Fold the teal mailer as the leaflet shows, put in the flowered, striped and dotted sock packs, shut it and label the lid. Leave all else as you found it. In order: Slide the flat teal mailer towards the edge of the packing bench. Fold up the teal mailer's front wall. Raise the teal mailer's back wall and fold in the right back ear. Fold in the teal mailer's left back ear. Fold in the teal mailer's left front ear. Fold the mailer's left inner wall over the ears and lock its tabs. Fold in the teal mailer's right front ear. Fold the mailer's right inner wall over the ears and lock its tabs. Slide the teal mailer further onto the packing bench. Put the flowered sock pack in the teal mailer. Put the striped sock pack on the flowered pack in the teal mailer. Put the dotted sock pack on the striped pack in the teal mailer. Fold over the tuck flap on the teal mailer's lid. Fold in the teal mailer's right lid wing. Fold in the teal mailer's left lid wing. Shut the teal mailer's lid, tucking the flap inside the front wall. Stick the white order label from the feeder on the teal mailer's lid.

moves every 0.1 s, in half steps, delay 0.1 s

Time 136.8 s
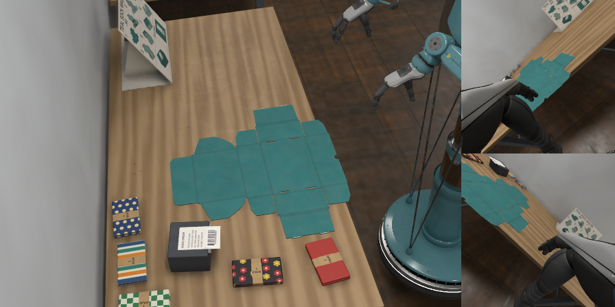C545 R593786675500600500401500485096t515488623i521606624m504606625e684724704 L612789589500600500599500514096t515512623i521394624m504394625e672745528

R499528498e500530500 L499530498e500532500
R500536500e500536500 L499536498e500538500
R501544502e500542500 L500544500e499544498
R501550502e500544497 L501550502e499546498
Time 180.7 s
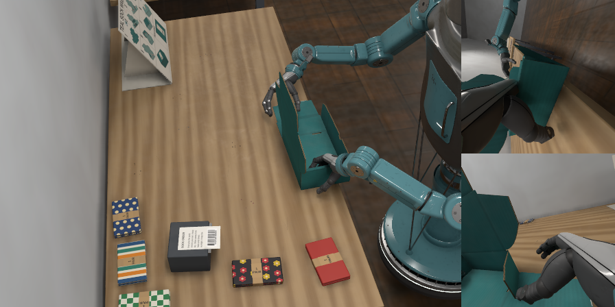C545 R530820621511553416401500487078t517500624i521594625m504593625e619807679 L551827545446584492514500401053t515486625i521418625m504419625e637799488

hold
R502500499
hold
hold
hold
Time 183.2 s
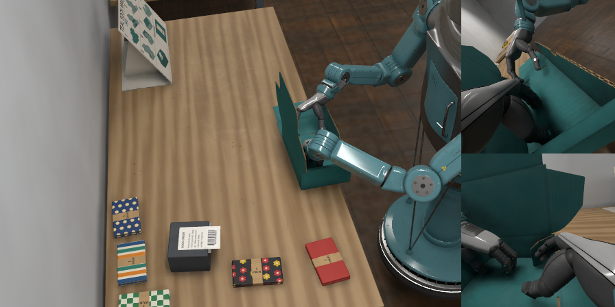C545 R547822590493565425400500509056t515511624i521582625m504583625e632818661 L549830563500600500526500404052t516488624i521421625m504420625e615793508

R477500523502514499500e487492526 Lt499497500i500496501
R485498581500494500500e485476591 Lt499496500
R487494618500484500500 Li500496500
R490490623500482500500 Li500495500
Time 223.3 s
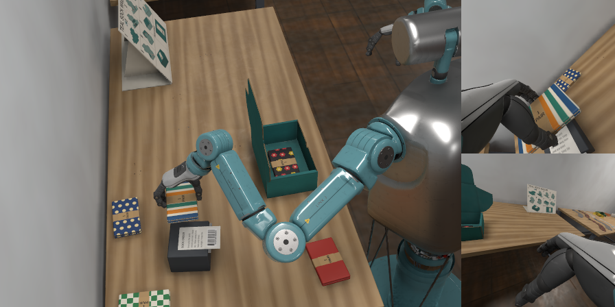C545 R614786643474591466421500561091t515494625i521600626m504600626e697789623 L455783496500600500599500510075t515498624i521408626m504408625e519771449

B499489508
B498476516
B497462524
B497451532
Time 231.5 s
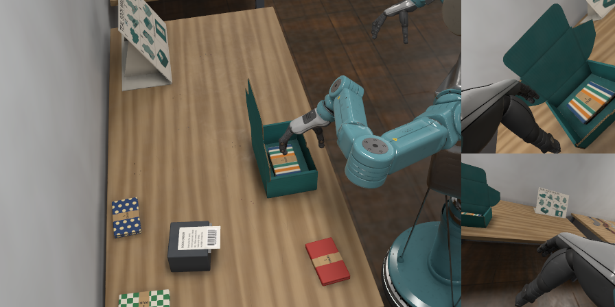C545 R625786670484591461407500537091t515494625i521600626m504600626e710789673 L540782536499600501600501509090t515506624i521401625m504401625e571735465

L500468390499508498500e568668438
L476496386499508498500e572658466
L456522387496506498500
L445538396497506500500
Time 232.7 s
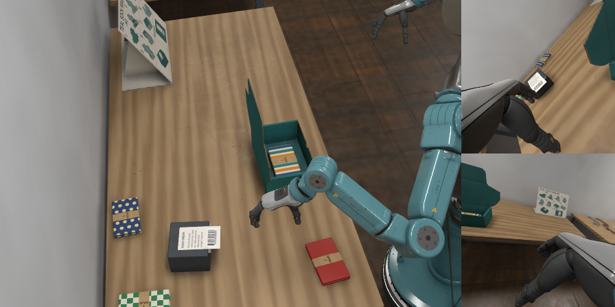C545 R625786671484591461407500537091t515494625i521600626m504600626e710789674 L516795481501600501600499494090t515506624i521401625m504401625e598781455

L477516465498502501500
L490506487
hold
hold
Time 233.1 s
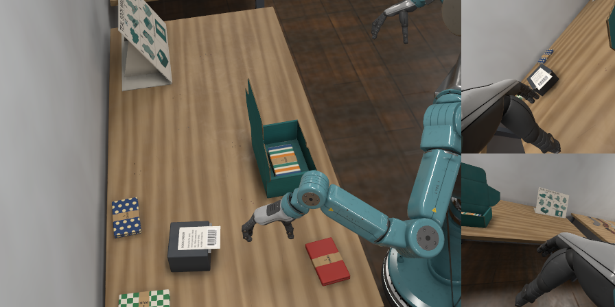C545 R625786671484591461407500537091t515494625i521600626m504600626e710789674 L512798475500600500600500493090t515506624i521401625m504401625e598781455

hold
hold
hold
L501500502
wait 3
B501504497
B505513488
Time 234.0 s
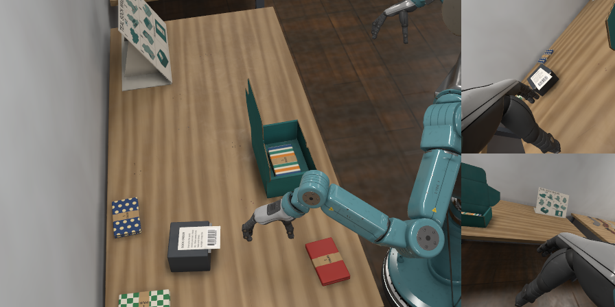C545 R625786671484591461407500538091t515494625i521600626m504600626e710789673 L511798476500600500600500493090t515506624i521401625m504401625e598781455

B511525476
B517537465
B521547456
B524552450
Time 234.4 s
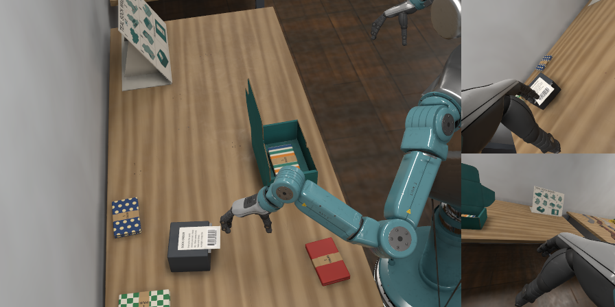C545 R623786668481591462411500545091t515494625i521600626m504600626e709789666 L494798483500600500599500485090t515506624i521401625m504401625e583781455

B525554447
B524553448
B522549453
B518541461
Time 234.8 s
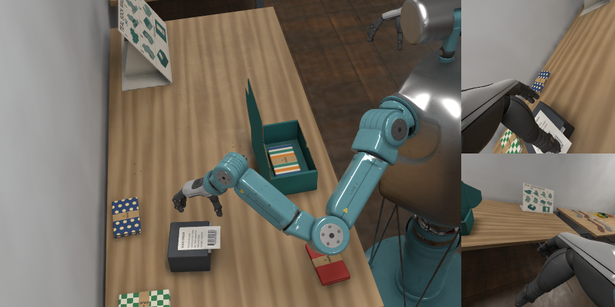C545 R618786663475591466420500560091t515494625i521600626m504600626e702789644 L459798503500600500595500468090t515506624i521401625m504401625e538781461

B514531470
B508518482
B503506494
hold
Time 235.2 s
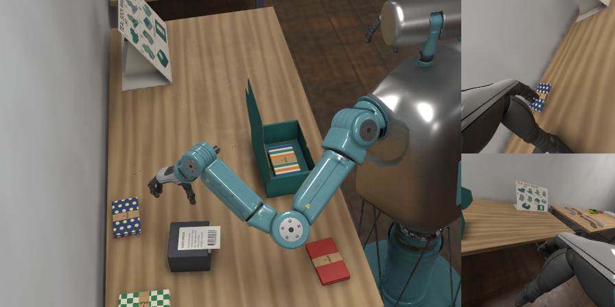C545 R616786662473591468424500565091t515494625i521600626m504600626e699789638 L448799512500600500592500462090t515506624i521401625m504401625e523781465

hold
hold
hold
hold
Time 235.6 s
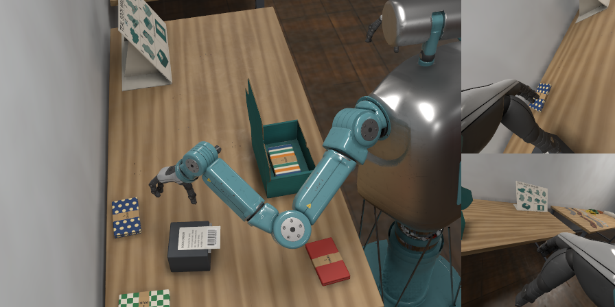C545 R617786662473591468424500565091t515494625i521600626m504600626e699789638 L448798512500600500592500462090t515506624i521401625m504401625e524781465

L457510504506482501500
L412520509512466498500
L392526512516458498500
L392526512514456499500
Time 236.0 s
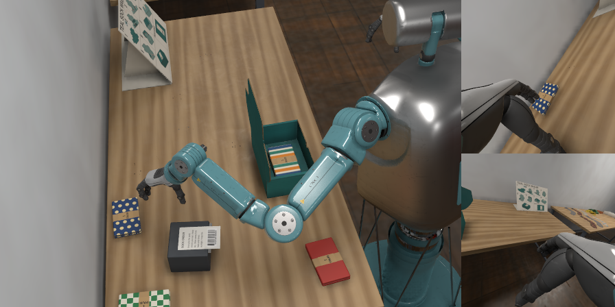C545 R617786662473591468424500565091t515494625i521600626m504600626e699789638 L434802514501600507598500480090t515506624i521401625m504401625e517777470

L401522510513458500500
L408520509513462500500
L421518507511468501500
L434514504510472503500e464464541
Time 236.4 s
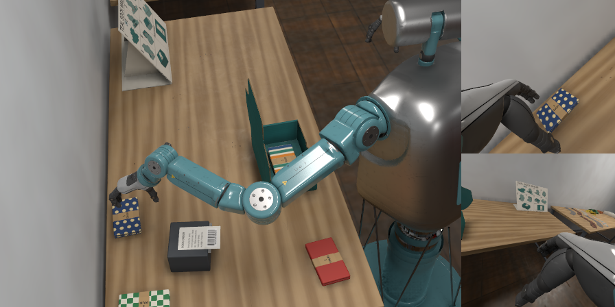C545 R617786662473591468424500565091t515494625i521600626m504600626e699789638 L415806516499599515600500507090t515506624i521401625m504401625e506766479

L443512502507476502500e471488551
L460506501506484501500e481502543
L481502502e490502523
hold
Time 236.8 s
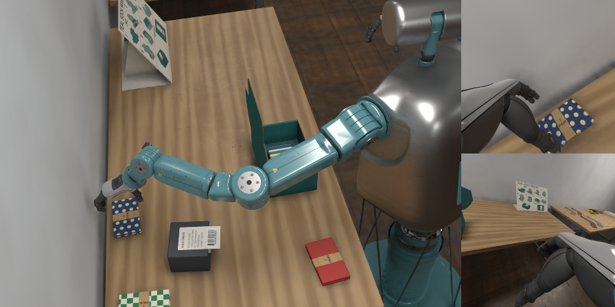C545 R617786662473591468424500565091t515494625i521600626m504600626e699789638 L407808516497598519598499519090t515506624i521401625m504401625e501765487

hold
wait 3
L501500502
hold
hold
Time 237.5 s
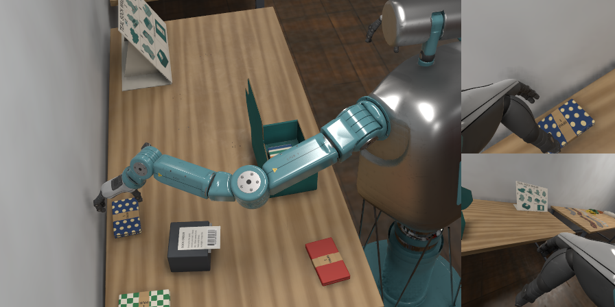C545 R617786662473591468424500565091t515494625i521600626m504600626e699789638 L407808516497598519598500519090t515506624i521401625m504401625e501765486

L500526500
L500554500
L498572501
L497570500
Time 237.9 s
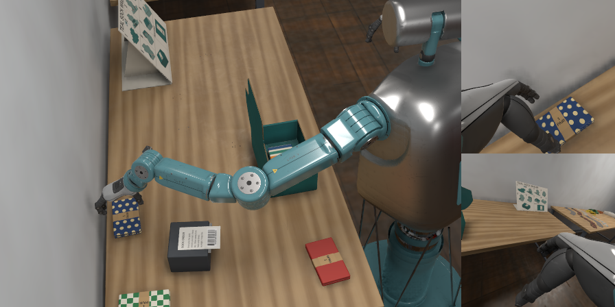C545 R617786662473591468424500565091t515494625i521600626m504600626e699789638 L407815516497598519598499519090t515506624i521401625m504401625e502769488

L500560500
L500548500
L500536500
L500526500
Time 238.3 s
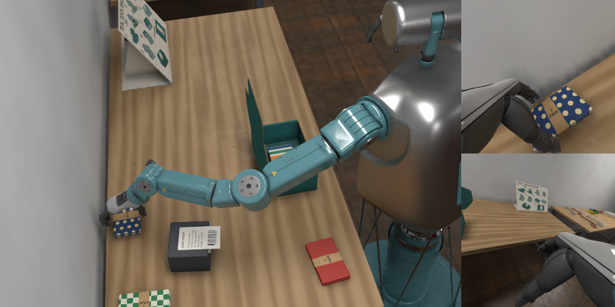C545 R617786662473591468424500565091t515494625i521600626m504600626e699789638 L407827516497598519598499519090t515506624i521401625m504401625e502773491

L500514500
L500508500
hold
L500502500
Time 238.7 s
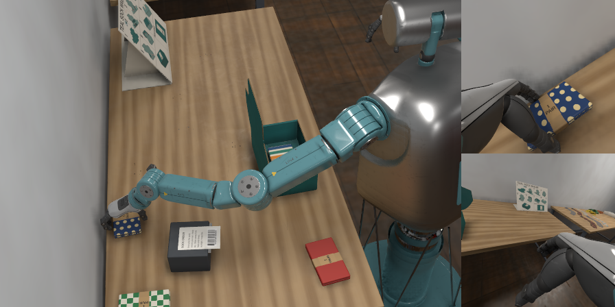C545 R617786662473591468424500565091t515494625i521600626m504600626e699789638 L407830516497598519598500519090t515506624i521401625m504401625e502774492

hold
hold
Lt500493500i500505500m500505500
Lt500488500i500511500m500511500
Lt500488500i500511500m500512500
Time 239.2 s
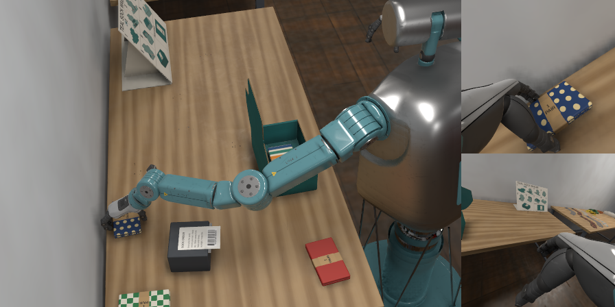C545 R617786662473591468424500565091t515494625i521600626m504600626e699789638 L407830516497598519598500519079t515500624i521406626m504405625e502774492

Lt500498500i500501500m500501500
Lt500492501i500502501m500499500
Lt501485501i500506501m500501500
Lt501483501i499509501m500504500
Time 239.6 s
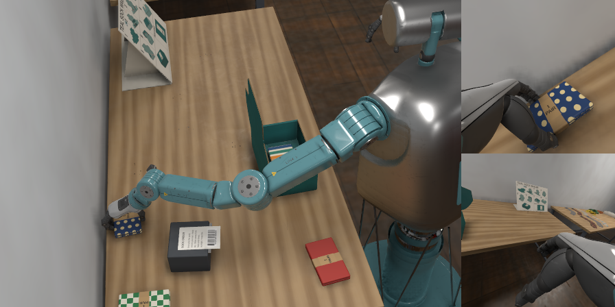C545 R617786662473591468424500565091t515494625i521600626m504600626e699789638 L407830516497598519598500519076t515498624i521407626m504406625e502774492

Lt501484500i499512500m500507499
hold
hold
L500494500m500505500
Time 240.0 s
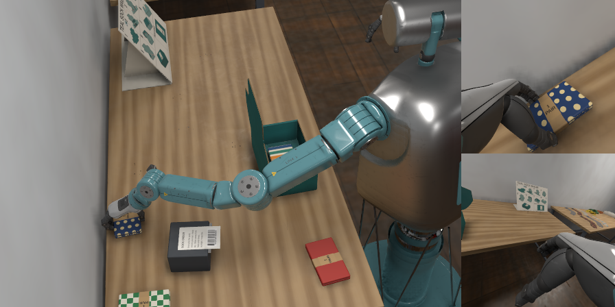C545 R617786662473591468424500565091t515494625i521600626m504600626e699789638 L407830516497598519598500519075t515498624i521408625m504408625e502774492

L500482500
L503466500
L507448502
L515426506501508502500
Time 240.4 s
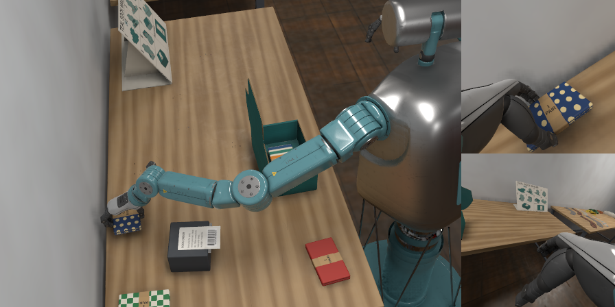C545 R617786662473591468424500565091t515494625i521600626m504600626e699789638 L408823517497598519598500519075t515498624i521408625m504408625e502772489

L530408515501526502500
L544416524500538500500
L556442529499538498500e519480454
L562466527499532498500e525516464
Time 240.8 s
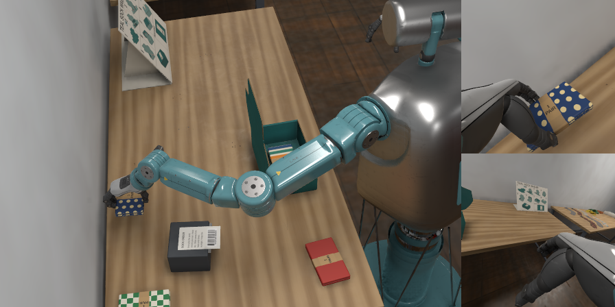C545 R617786662473591468424500565091t515494625i521600626m504600626e699789638 L416807521500598519600500497075t515498624i521408625m504408625e505763478

L566476522502530499500
L582480526502536499500
L602484531502542499500
L609488531500544500500
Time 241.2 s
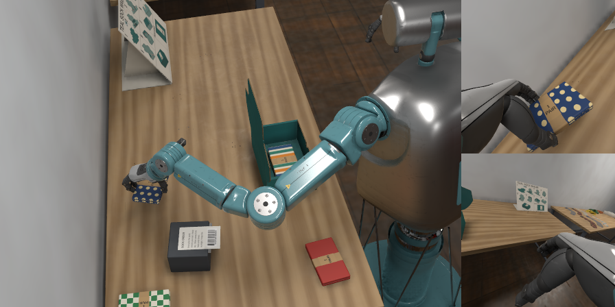C545 R617786662473591468424500565091t515494625i521600626m504600626e699789638 L430803526504598518597500476075t515498624i521408625m504408625e510769473

L603490530500544500500
L594492528500540497500
L580492526500534497500
L548496515500520497500
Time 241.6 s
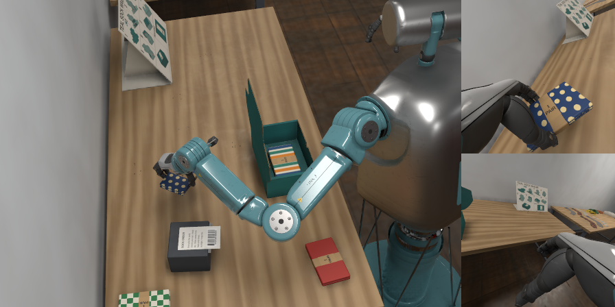C545 R617786662473591468424500565091t515494625i521600626m504600626e699789638 L453801533510598516585500447075t515498624i521408625m504408625e520779468

L518500506t499484500i500510501
hold
hold
hold
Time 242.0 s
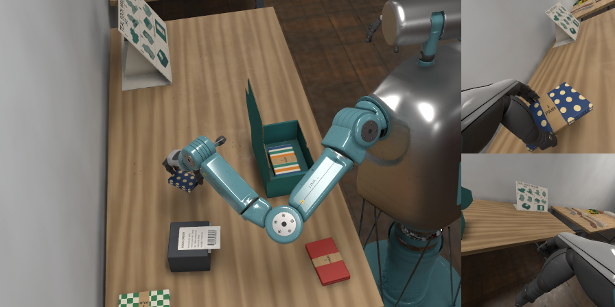C545 R617786662473591468424500565091t515494625i521600626m504600626e699789638 L455801533511598516583500444075t514498624i521408626m504407625e520780468

B500499502
B500496508
Lt502484500 B500493517
B501490526
